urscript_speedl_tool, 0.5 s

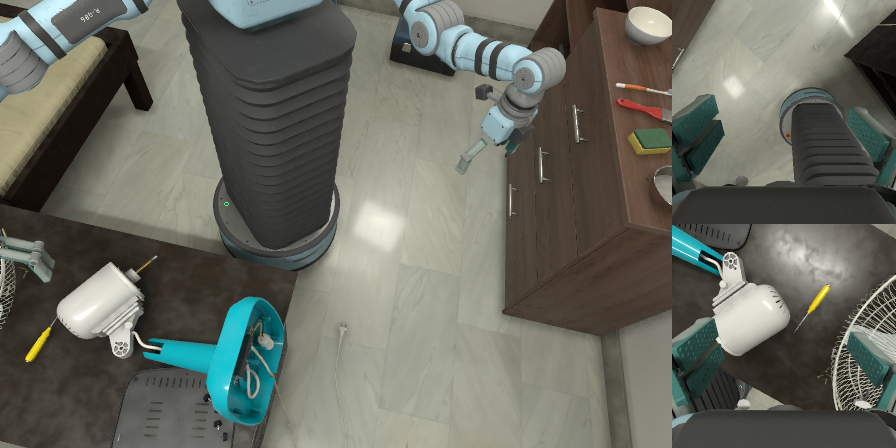R -508 745 261, 18 95 -25, -95 10 -29, 120. L 368 684 542, 0 100 0, -84 0 -55, 120. Camera 966, 7 88 48, 100 -9 0

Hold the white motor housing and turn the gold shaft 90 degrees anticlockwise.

speedl(in_tool([-0.018, -0.079, 0.093, 0.30, 0.17, 0.64]), a=5) # right
rq_move(0) # right
speedl(in_tool([0.000, 0.000, 0.000, 0.00, 0.00, 0.00]), a=5) # left
rq_move(0) # left
